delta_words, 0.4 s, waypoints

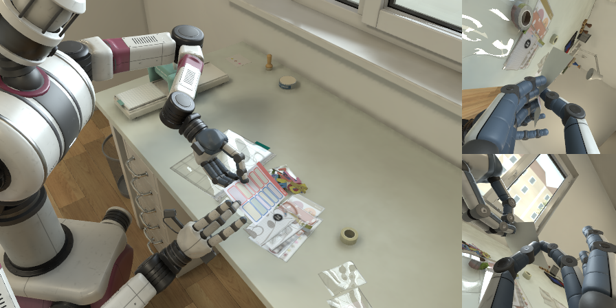R -19 704 640, 77 -50 39, 1 -60 -80, 0, tips 0 -6 145, 23 78 145, 0 6 149, -23 78 145. L -4 705 728, 65 46 -61, 61 -79 5, 0, tips 0 9 146, 23 2 146, 0 -7 148, -23 -3 146. Camera 835, -2 65 76, 100 3 0

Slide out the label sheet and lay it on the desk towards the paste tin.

R down 1 near 1 tipaway 0 open 52t500464501i500521487m500535498r500520488 L up 1 near 1t500490496i500501499m500508497r500502499
